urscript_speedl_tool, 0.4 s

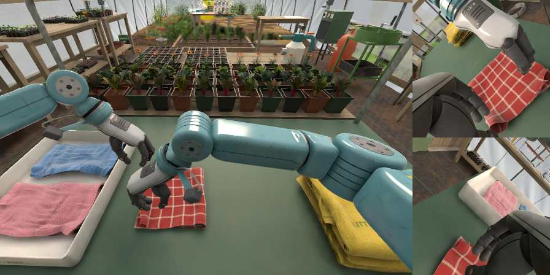R -123 388 216, 2 100 -1, -100 2 0, 17, tips 15 31 124, 21 63 126, 4 63 125. L -196 359 328, -7 100 0, -100 -7 0, 24, tips 15 -27 124, 21 -66 125, 4 -67 125. Base. Head 0 40. Camera 451, 0 64 77, 100 0 0

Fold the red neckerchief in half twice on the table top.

speedl(in_tool([0.029, 0.104, 0.005, -0.02, 0.00, 0.00]), a=5) # right
rq_move(210) # right
set_thumb([0.000, 0.000, 0.000]) # right
set_index([0.000, 0.000, 0.000]) # right
set_middle([0.000, 0.000, 0.000]) # right
speedl(in_tool([0.000, 0.000, 0.000, 0.00, 0.00, 0.00]), a=5) # left
rq_move(191) # left
set_thumb([0.000, 0.000, 0.000]) # left
set_index([0.000, 0.000, 0.000]) # left
set_middle([0.000, 0.000, 0.000]) # left
set_base([0.000, 0.000, 0.000])
set_head([0.00, 0.00])
